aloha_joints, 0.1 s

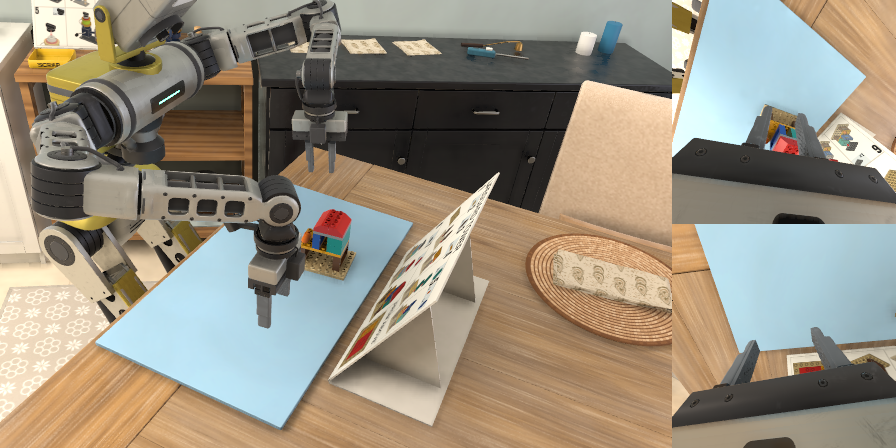R joints 112 49 -116 89 -76 81 33, 489 -287 132, 0 0 -100, -5 100 0, 73. L joints 111 34 -101 109 -79 85 -2, 414 109 177, 9 3 -100, 96 25 10, 34. Torso joints 327. Base. Camera 796 -969 835, -24 78 -58, 93 35 8
[1.941, 0.593, -1.759, 1.905, -1.372, 1.492, -0.034, 0.31, 1.950, 0.863, -2.025, 1.557, -1.322, 1.418, 0.570, 0.66, 0.327, 0.000, 0.000, 0.000]

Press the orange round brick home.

[1.921, 0.573, -1.742, 1.899, -1.390, 1.479, -0.180, 0.31, 1.950, 0.863, -2.025, 1.557, -1.322, 1.418, 0.570, 0.66, 0.327, 0.000, 0.000, 0.000]
